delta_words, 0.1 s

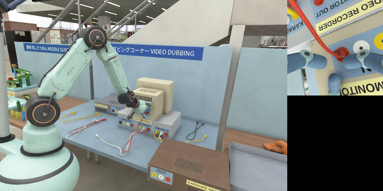R 40 442 1060, 49 60 63, -24 -60 76, 25, tips 0 -21 132, 18 10 133, -17 8 132. Base. Camera 622, 1 29 96, 100 -4 0

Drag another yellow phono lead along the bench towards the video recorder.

R right 1 up 17 near 6 tipnear 6 cw 7 tipleft 2 open 1t500501500i500500500m499501500 B500500500
